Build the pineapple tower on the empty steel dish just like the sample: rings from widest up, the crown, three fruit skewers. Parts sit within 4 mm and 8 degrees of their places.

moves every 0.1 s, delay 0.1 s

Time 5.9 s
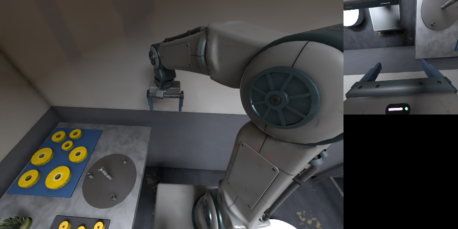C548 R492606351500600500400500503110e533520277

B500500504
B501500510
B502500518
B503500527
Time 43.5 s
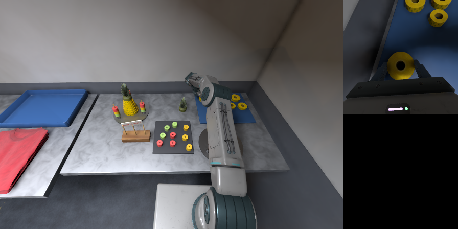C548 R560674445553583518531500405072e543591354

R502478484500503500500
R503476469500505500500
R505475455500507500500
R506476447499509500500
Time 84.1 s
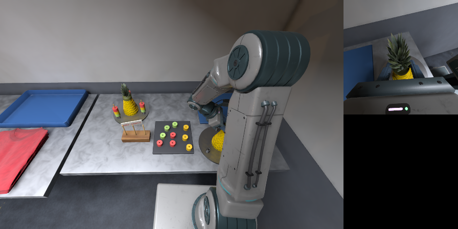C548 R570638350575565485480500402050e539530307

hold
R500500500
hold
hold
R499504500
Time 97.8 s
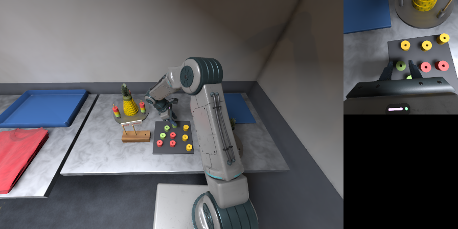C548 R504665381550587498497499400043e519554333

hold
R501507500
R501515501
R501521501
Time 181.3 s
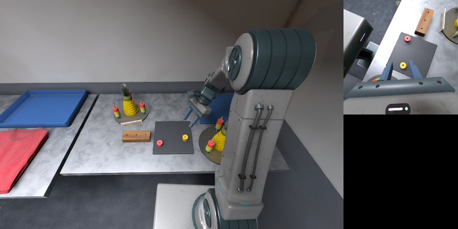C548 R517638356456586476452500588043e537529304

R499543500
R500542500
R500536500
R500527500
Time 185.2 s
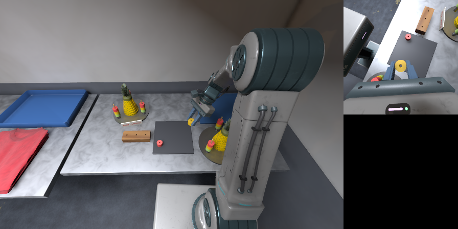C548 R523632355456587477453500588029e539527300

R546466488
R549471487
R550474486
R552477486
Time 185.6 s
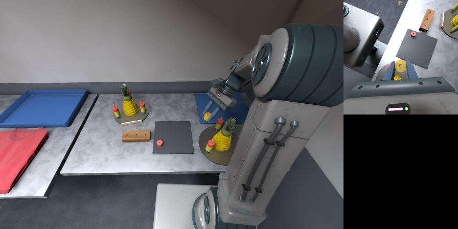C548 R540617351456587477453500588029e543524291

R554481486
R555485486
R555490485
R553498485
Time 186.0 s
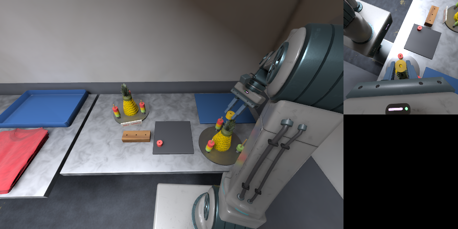C548 R562609345456587476453500588029e547523289

R550508487
R541521490
R531532492
R519539495
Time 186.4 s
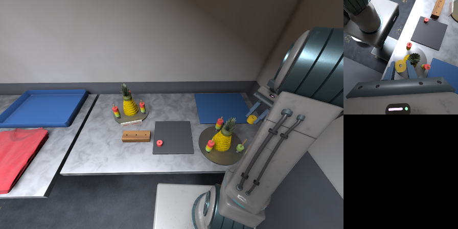C548 R582612340456586476453500588029e553526294

R511541497
R505541499
R503538499e507511519
R501530500
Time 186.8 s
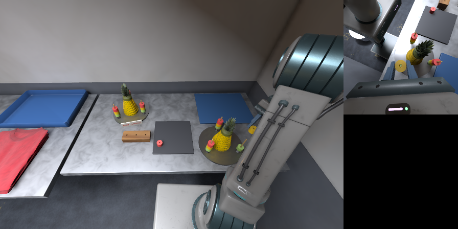C548 R588628338456586476452500588029e559530302

R500521500
R500514500
R500509500
R500506500
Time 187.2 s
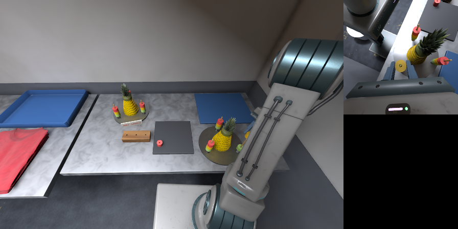C548 R588638338456587476452500588029e561533307

R500504500
hold
R500501500
hold
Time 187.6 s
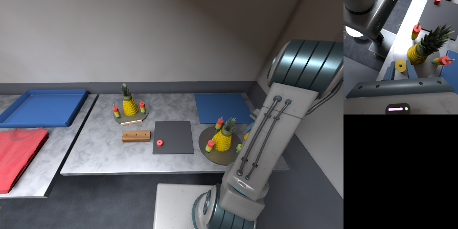C548 R588640338456587476452500588029e561534308

hold
R500504500
R501509500
R501513500
R501517500
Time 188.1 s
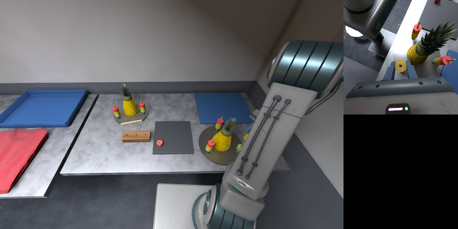C548 R588642338456587476452500588029e562535309

R500525499
R500532500
R500534500
R500531500
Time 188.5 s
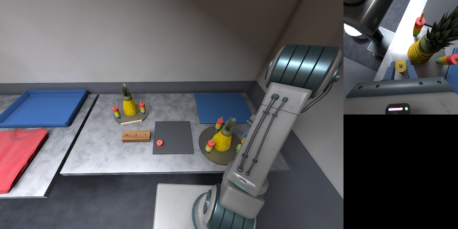C548 R589651338456586476452500588029e565539313

R500523500
R500514500
R500506500
hold
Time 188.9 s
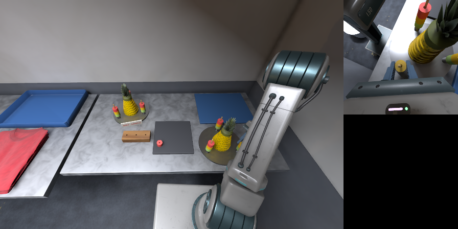C548 R589661338456586476452500588029e568543318

hold
R500500500500500500514
hold
hold
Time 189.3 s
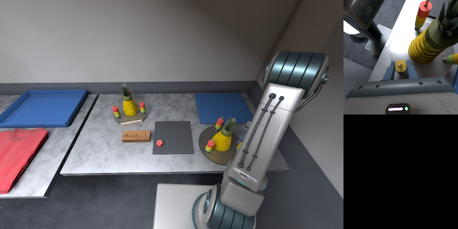C548 R589662338456587476452500588042e568543318

hold
R501496501
R504489502
R506476503
R505461503
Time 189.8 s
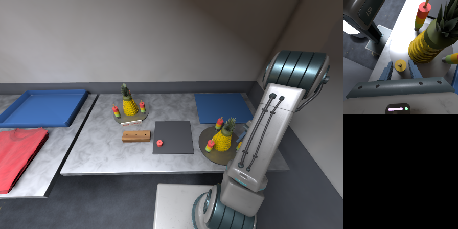C548 R589660338456587476452500588043e567543318

R503450502
R501445500
R500444500
R500443500
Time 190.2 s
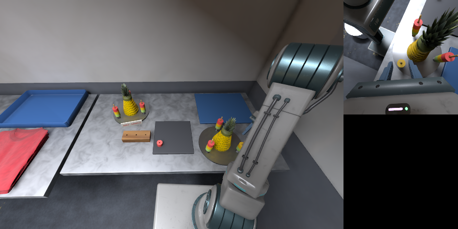C548 R591641339456587476453500588043e563535309

R499443500
R498444500
R493447500
R485453501
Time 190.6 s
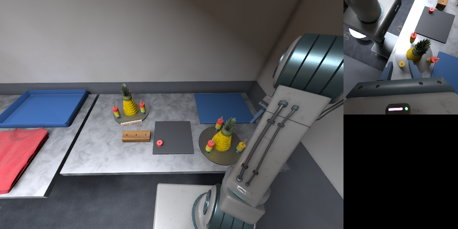C548 R591618339457587476453500588043e557529299

R474465502
R462482503
R455499504
R451513504
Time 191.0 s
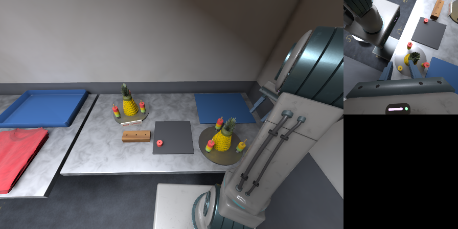C548 R581604340457587476452500588043e551524291

R450522504
R450526504
R450527504
R451527504
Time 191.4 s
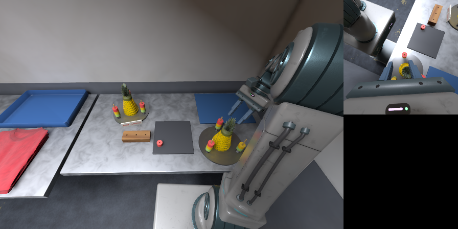C548 R561611341457587476452501588043e546523286

R451527504
R451527504
R451527504
R451527504
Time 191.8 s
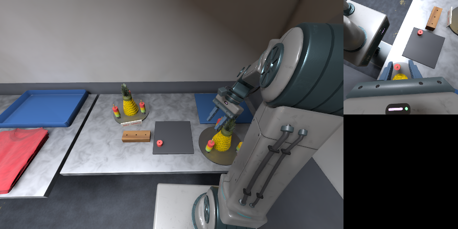C548 R540622343456587476452501588043e542523287

R451526504
R450526503
R451527504
R451527504
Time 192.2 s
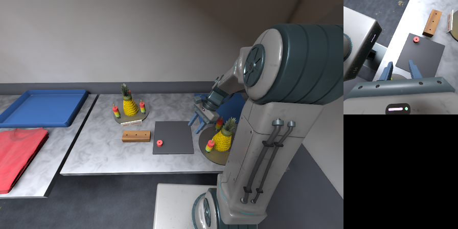C548 R520633344456587476452501588043e538524292

R451527504
R451526504
R451526504
R452527505
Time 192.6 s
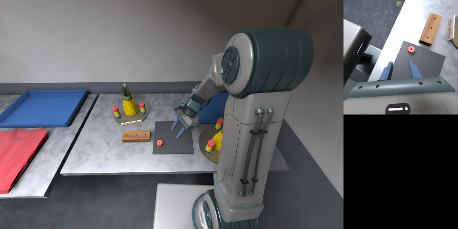C548 R500645345456587476452501588043e533528301

R457529504
R465532503
R477529503e484516523
R488523502
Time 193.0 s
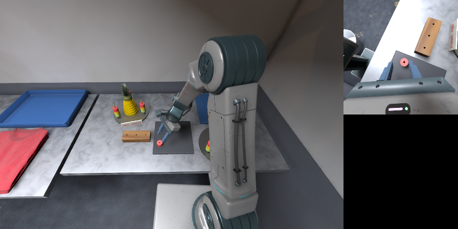C548 R483657346456587476452501588043e525534312

R497515501
R500509500
R501504500
R500502500
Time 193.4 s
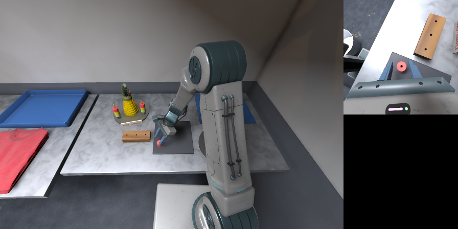C548 R479664347456587476453500588043e522538317

hold
hold
hold
R501507500
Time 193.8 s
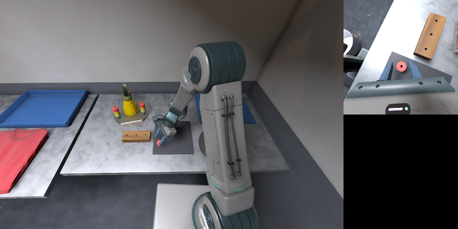C548 R479665347456587476453500588043e522538318

R501515501
R501520501
R501519501
R501514500
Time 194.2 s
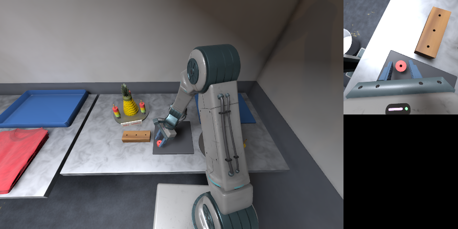C548 R480670347456587476453500588043e522541321

R500507500
R500502500
hold
R500500500500500500481
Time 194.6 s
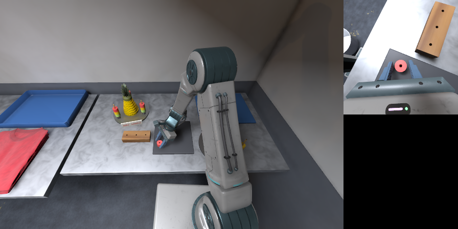C548 R480673347456587476453500588043e522544324

hold
hold
hold
R500500500500500500493
R500500500500500500504
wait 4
R501493499
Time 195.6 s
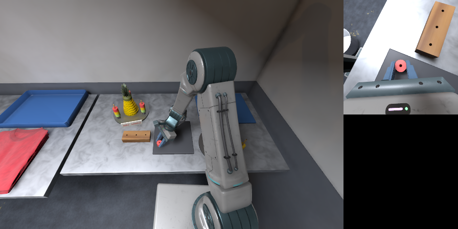C548 R480673347456587476453500588028e522544324

R503485499
R513475498
R525470498
R537466497
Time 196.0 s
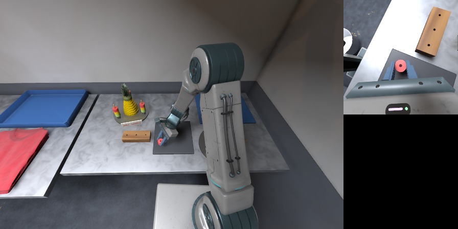C548 R483666347456587476453500588028e523540320

R543465496
R544465496
R545466496
R545467496
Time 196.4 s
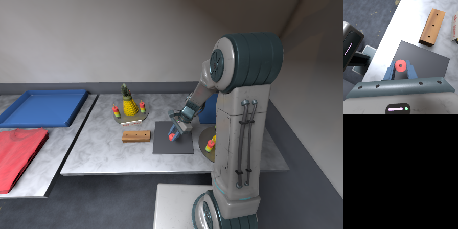C548 R500652346456587477453500588028e531531308

R545466495
R545466496
R545465496
R545466497
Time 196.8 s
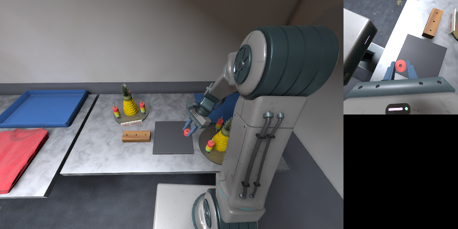C548 R518638344456587477453500588028e537526297

R545466496
R545466496
R545466496
R545466496
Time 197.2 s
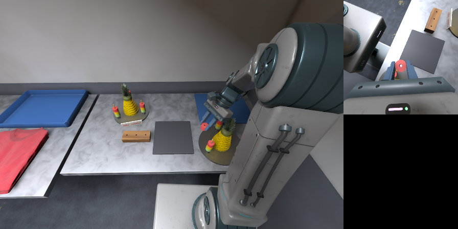C548 R537624342456587477453500588028e541523288

R545466496
R545466496
R545466496
R545466496
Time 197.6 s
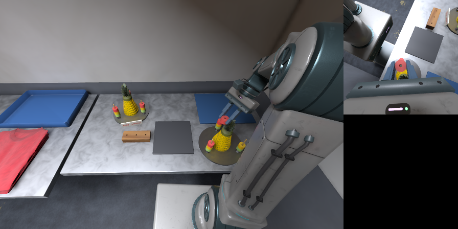C548 R555610341456587477453500588028e544522284

R545467496
R545470496
R544475496
R541488497
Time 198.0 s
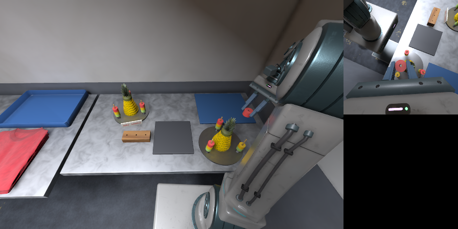C548 R574597339456587476453500588028e548522285

R536503497
R527520498
R518531499
R508537499
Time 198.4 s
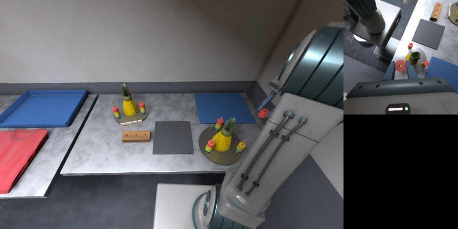C548 R587600338456586476452500588028e553525291

R504538500
R501538500
R500538501
R500538500
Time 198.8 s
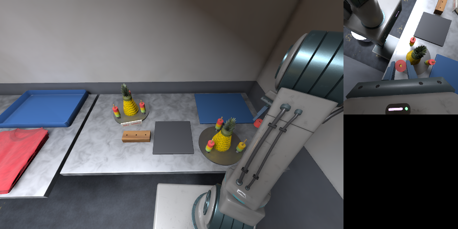C548 R589616338456586476452500588028e556527296

R500537500
R500537500
R500534500
R500527500
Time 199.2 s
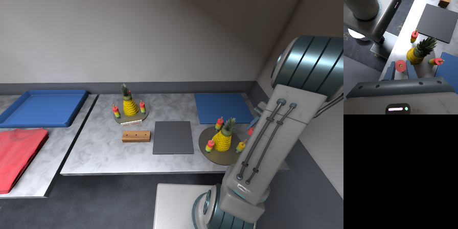C548 R589631338456586476452500588028e559531303

R501519500
R500512500
R500509500
R500506500
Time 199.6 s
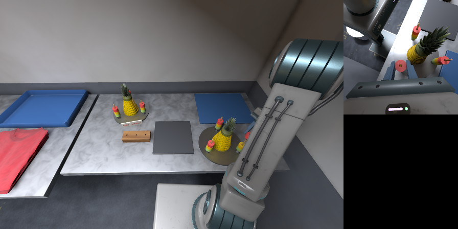C548 R589638338456587476452500588028e561533307

R500504500
hold
hold
hold
R500505500
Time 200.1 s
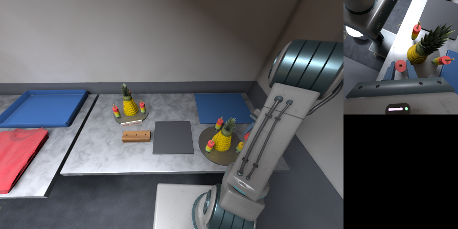C548 R589640338456587476452500588028e561534307

R500510500
R500516500
R500520500
R500527500
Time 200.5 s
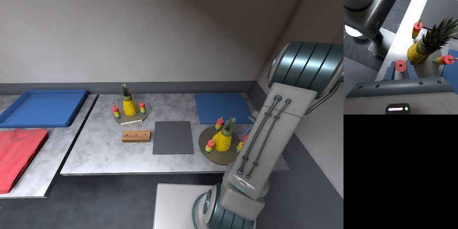C548 R589645338456587476452500588028e563535309

R500531500
R500526500
R500516500
hold
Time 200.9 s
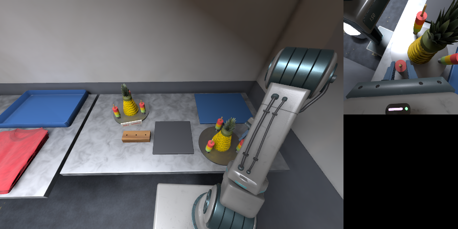C548 R588655338456587476452500588028e566540315

R500502500
hold
hold
R500500500
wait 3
R500500500500500500515
hold
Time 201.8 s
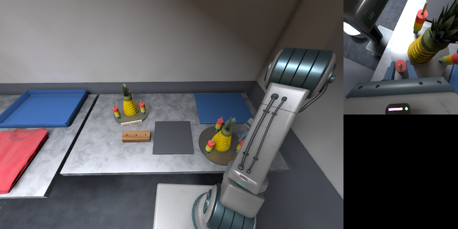C548 R589656338456587476452500588031e566541315

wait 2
R501498501
R504492502
R507483503
R509469503
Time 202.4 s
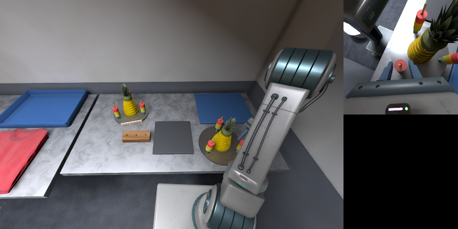C548 R589655339456587476452500588043e566540315

R507460500
R500458491
R490462480
R480469470
